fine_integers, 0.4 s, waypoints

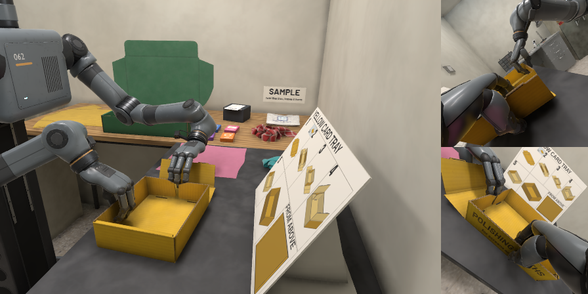R 459 -224 31, 0 0 -100, 100 0 0, 0, tips 17 41 124, 24 55 124, 6 54 124, -13 52 120. L 561 -56 36, -5 -45 -89, 10 89 -45, 50, tips 16 -11 123, 26 -77 124, 6 -78 124, -15 -75 121. Base. Camera 802 -810 444, -15 92 -35, 99 16 1
45862,-22399,3146,22192,22224,-66,0,1682,4125,12370,2425,5537,12406,560,5414,12443,-1305,5222,12029,56062,-5576,3574,-1621,-30267,7273,4992,1644,-1114,12344,2629,-7701,12447,560,-7812,12422,-1509,-7503,12116,0,0,0

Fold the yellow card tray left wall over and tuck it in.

45769,-22380,2371,22292,22369,-36,42,2062,6861,11105,2324,4040,11756,560,4798,12197,-1317,4978,11937,55954,-7932,3927,-1604,-30388,6728,3184,1719,-2399,12242,2614,-7150,12447,560,-7439,12421,-1494,-7033,12113,0,0,0
